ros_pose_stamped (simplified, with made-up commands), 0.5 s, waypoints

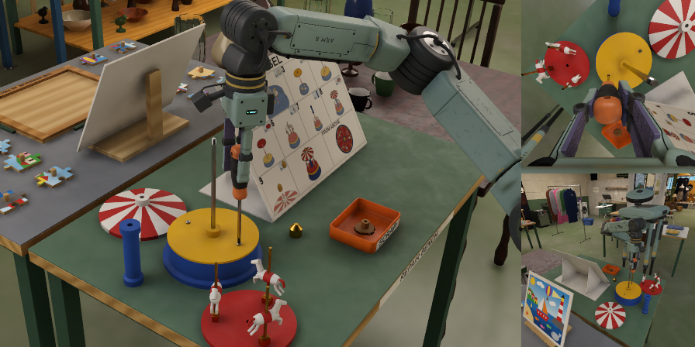R 669 281 222, 1 4 -100, 87 -50 -1, 31. Base. Camera -20 1034 835, 55 -65 -52, -74 -67 4
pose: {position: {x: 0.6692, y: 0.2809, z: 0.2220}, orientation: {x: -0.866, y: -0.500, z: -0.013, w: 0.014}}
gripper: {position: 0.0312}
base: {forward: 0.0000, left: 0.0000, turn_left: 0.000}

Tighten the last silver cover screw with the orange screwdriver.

pose: {position: {x: 0.6706, y: 0.2782, z: 0.2199}, orientation: {x: -0.999, y: 0.045, z: -0.020, w: 0.006}}
gripper: {position: 0.0227}
base: {forward: -0.0001, left: 0.0001, turn_left: 0.000}
